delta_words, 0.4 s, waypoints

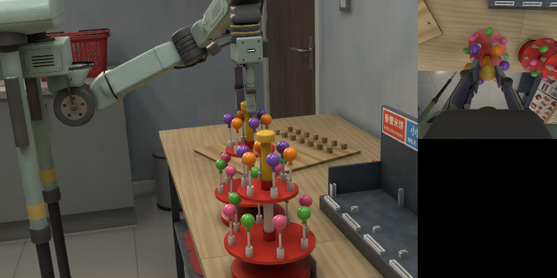R 71 269 1188, 0 100 0, 18 0 -98, 31. Base. Camera 544, -2 28 96, 100 6 0

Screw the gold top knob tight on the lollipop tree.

R right 0 cw 50 close 31 B500500500
